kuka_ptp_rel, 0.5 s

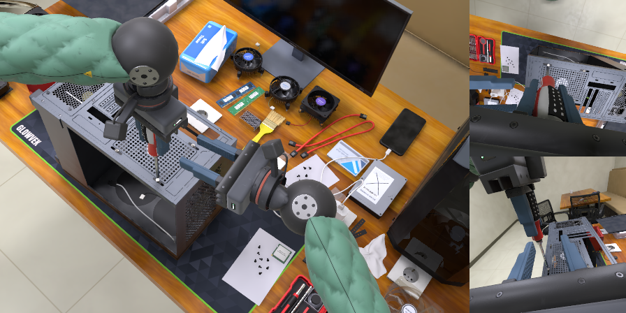R joints 114 107 -101 128 153 -39 121, 549 -465 433, 57 81 -11, 82 -58 0, 42. L joints 119 -10 -91 81 -61 88 45, 567 -397 445, 0 -1 -100, 71 71 -1, 31. Torso joints 599. Camera 109 -434 1139, 52 -12 -85, -8 -99 9

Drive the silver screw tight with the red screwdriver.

R: PTP_REL {A1 0.00, A2 0.03, A3 -0.04, A4 0.01, A5 0.02, A6 0.00, A7 -0.06}
L: PTP_REL {A1 7.06, A2 -0.69, A3 -7.46, A4 0.05, A5 8.30, A6 -6.13, A7 56.68}
L: GRIP(21.3)
